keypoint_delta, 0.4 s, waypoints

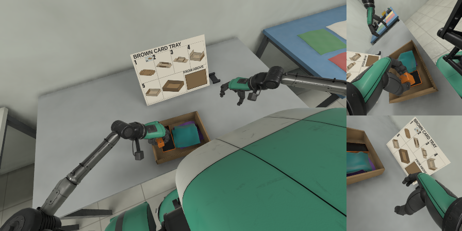R 251 627 464, 0 100 0, -75 0 66, 72, tips 15 4 124, 24 90 125, 6 90 125, -10 40 66, -21 39 60. L -85 674 271, 2 100 1, -90 2 -43, 23, tips 15 -28 124, 24 -65 125, 6 -66 125, -10 -43 56, -22 -42 51. Base. Camera 1601, -3 86 51, 100 4 0

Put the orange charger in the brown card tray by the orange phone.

R500500500504500497497500503t500499500i500500500m500499500r500500500l500500500 L543504477511499508488500488t502483495i499510497m500509496r500500500l500500500 B500500500
